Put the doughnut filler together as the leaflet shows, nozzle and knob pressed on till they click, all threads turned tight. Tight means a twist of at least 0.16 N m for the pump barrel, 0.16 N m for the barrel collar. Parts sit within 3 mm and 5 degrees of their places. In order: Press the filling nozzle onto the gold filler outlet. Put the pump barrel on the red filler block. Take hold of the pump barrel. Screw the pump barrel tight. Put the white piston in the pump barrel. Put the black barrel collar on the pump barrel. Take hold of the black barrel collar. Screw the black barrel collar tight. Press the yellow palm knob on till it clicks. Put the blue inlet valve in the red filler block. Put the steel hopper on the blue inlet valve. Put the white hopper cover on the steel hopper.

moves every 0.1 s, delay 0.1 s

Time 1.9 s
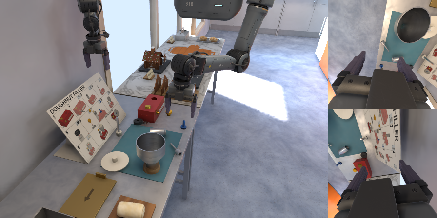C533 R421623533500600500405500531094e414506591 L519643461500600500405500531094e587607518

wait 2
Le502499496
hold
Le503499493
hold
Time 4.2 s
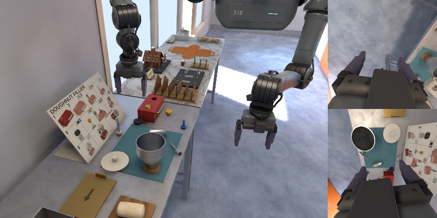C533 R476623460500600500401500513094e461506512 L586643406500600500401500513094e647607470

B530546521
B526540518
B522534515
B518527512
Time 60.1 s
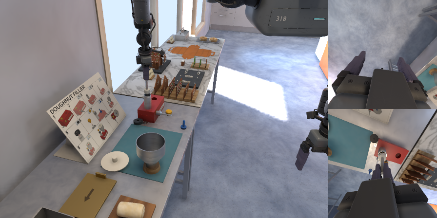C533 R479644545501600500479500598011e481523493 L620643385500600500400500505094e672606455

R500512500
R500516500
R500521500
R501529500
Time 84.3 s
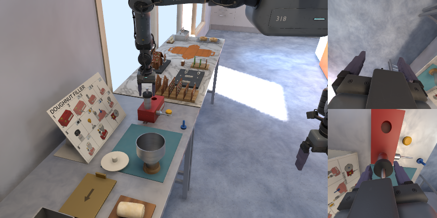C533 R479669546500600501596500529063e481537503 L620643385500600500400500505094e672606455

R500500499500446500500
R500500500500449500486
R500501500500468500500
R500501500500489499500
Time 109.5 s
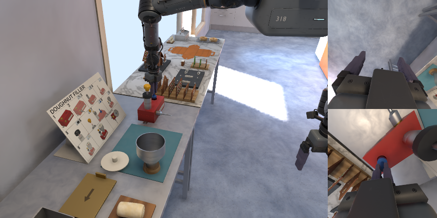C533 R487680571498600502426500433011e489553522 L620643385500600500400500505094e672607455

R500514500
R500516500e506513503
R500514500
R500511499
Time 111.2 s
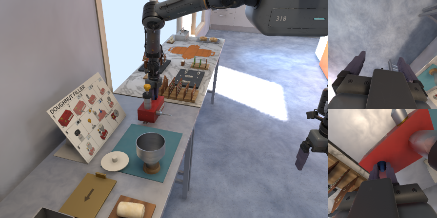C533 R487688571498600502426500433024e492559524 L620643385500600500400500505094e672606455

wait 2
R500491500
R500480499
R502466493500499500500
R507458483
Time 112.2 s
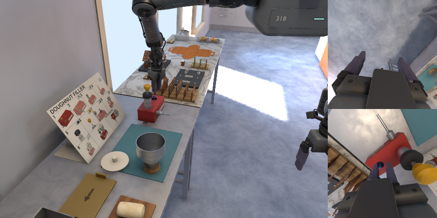C533 R494667554498600502431500428024e482538506 L620643385500600500400500505094e672606455

R522492443500490499500
R519493441500490499500
R515493440499491499500
R510493439499491499500
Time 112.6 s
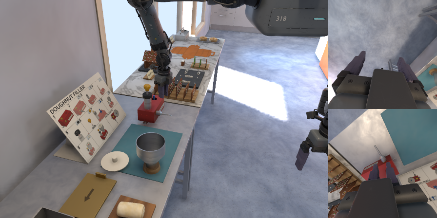C533 R503663528498600502442500419024e480528495 L620643385500600500400500505094e672606455

R504494439500490499500
R499493438500490499500
R493493439500490499500
R488493440500491499500
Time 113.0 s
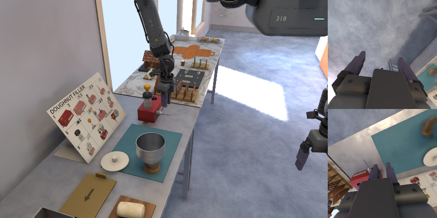C533 R504660501499600501455500411024e481518488 L620643385500600500400500505094e672606455

R485494440500491499500
R483494442500491500500
R483496444500494500500
R484498449500496500500
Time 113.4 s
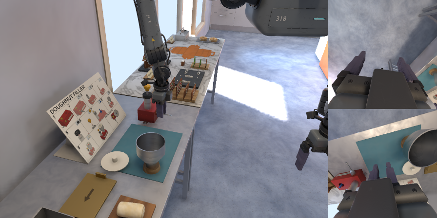C533 R498658475500600501467501406024e482515486 L620643385500600500400500505094e672606455

R489502463
R493505478
R497504490
R499501496
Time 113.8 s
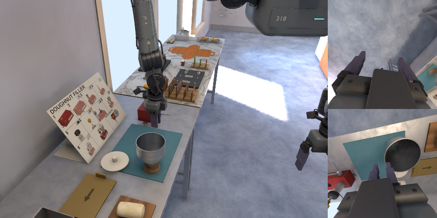C533 R493659461500600501469501405024e481519488 L620643385500600500400500505094e672606455

hold
hold
hold
R500510500
R500520500
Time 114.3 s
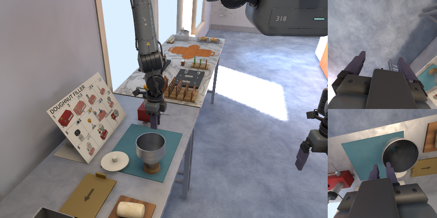C533 R493659461500600501470500405024e481522488 L620643385500600500400500505094e672606455

R501526500
R500527500
R500522500
R500515500500500500476
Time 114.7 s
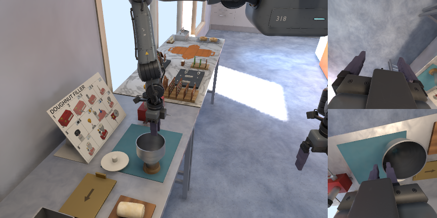C533 R493670461500600501469501405024e481535493 L620643385500600500400500505094e672606455

R499508500
R500504500
hold
hold
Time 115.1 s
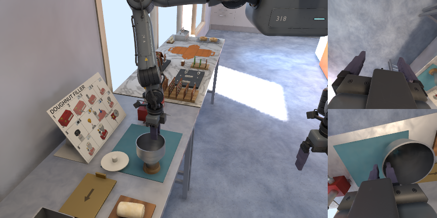C533 R493674461500600501469501405015e481538494 L620643385500600500400500505094e672606455

hold
hold
hold
hold
R500494500
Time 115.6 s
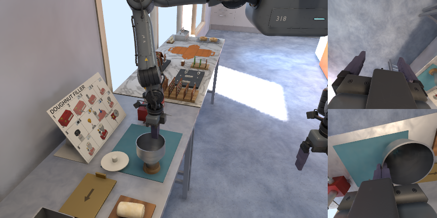C533 R493674460500600500469500405005e481538494 L620643385500600500400500505094e672606455

R501486502
R502478506
R506472515499502500500
R511470525499506500500
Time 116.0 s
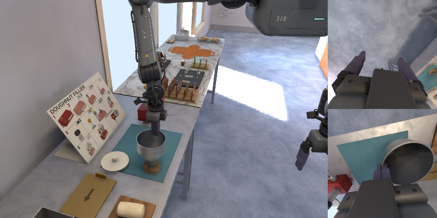C533 R494667463500600501469501405005e480526490 L620643385500600500400500505094e672606455

R515470535500510500500
R518472540500516500500
R518473541500521500500
R518473541500524500500
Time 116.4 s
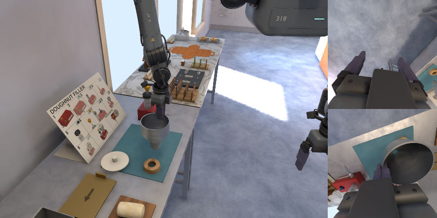C533 R501654478500600501451500413005e483509484 L620643385500600500400500505094e672606455

R517473541500526500500e508478492
R514473542500527500500
R511473543500527500500
R508473543500527500500
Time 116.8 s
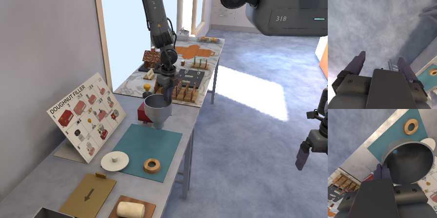C533 R508642497500600501421500439005e486500482 L620643385500600500400500505094e672606455

R505473544500528500500
R501473545500528500500
R498473545500527501500
R494472545500527501500
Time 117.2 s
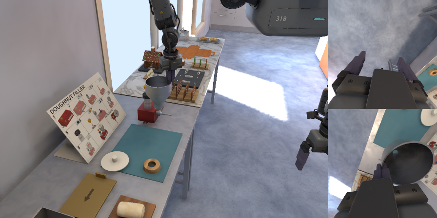C533 R510630516501600501403501478005e488496483 L620643385500600500400500505094e672606455

R491473544500527500500
R487474544500527500500
R485477545501527501500e495511507
R484486546501528501500e492518514
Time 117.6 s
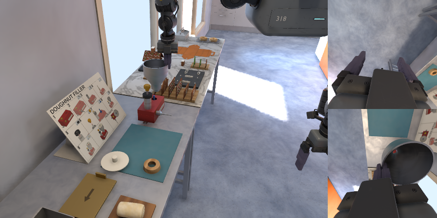C533 R505619536501600500402501519005e487498486 L620643385500600500400500505094e672606455

R484498546500527501500
R486516540500526501500
R489533532501525501500e489547523
R492544521501521501500e492548518
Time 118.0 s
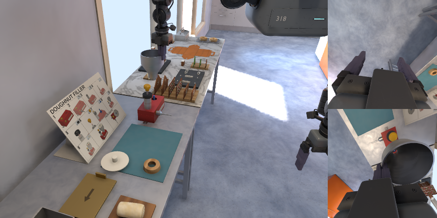C533 R499622554501600500418501557005e482514496 L620643385500600500400500505094e672606455

R495548513501516501500
R497545506500510501500
R498538503500505501500
R499527502501502501500
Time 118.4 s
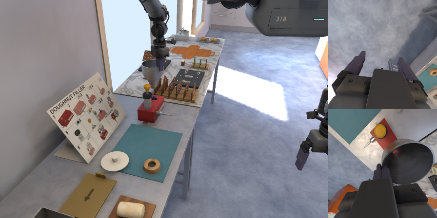C533 R497641559501600500432501573005e481530502 L620643385500600500400500505094e672607455

R500516500
R499507500
hold
hold
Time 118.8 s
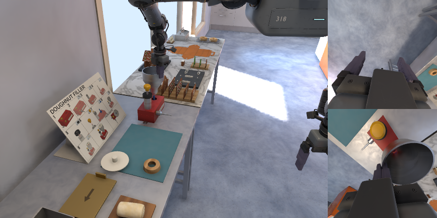C533 R497648560501600500433500574005e481533503 L620643385500600500400500505094e672607455

R500499500
hold
hold
hold
R500505501501500501500
